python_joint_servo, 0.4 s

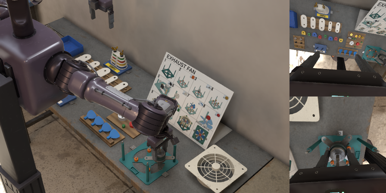R joints 51 79 -87 106 -58 -16 23, 343 -388 93, 0 0 -100, -100 1 0, 51. L joints 136 20 -124 91 -75 42 153, 511 115 467, 0 0 -100, 0 -100 0, 110. Torso joints 925. Base. Camera -576 -1173 1452, 55 52 -65, 68 -73 -1
right.servo_j([0.894, 1.377, -1.513, 1.846, -1.005, -0.278, 0.396])
right.gripper.move(0.051)
left.servo_j([2.369, 0.348, -2.160, 1.582, -1.307, 0.732, 2.678])
left.gripper.move(0.110)
torso.move(0.925)
base.move(0.000, 0.000, 0.000)

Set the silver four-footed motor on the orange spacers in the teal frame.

right.servo_j([0.921, 1.271, -1.588, 1.899, -0.992, -0.369, 0.599])
right.gripper.move(0.038)
left.servo_j([2.371, 0.346, -2.158, 1.580, -1.309, 0.735, 2.678])
torso.move(0.924)
